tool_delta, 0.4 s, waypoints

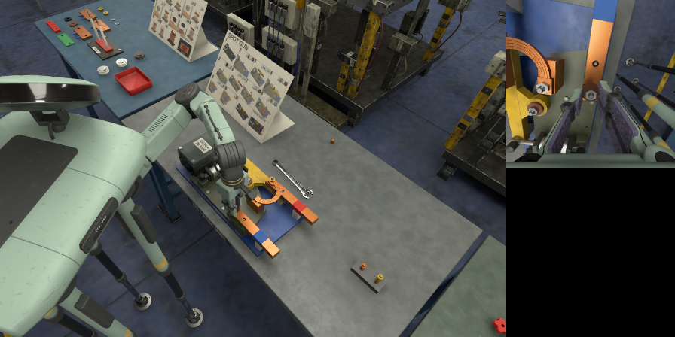R -58 899 560, 0 100 0, -65 0 -76, 25. Base. Camera 1005, 0 79 62, 100 0 0

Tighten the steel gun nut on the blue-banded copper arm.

R499499500499500404500 B500500500
